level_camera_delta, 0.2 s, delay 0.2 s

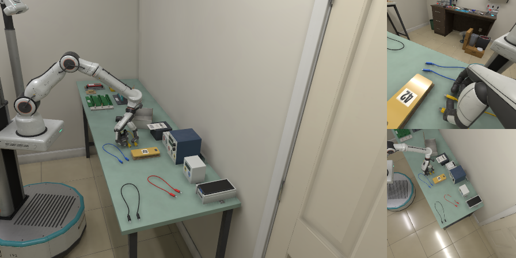R -304 945 1637, 39 89 -25, -83 22 -51, 10, tips 24 44 155, 25 90 157, 9 62 105, -14 57 94, -31 56 84. Base. Camera 962, 4 44 90, 100 -9 0

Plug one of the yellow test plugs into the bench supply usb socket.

R500505500500500500499t500500499i500500500m500501500r500500500l501500500 B500500500
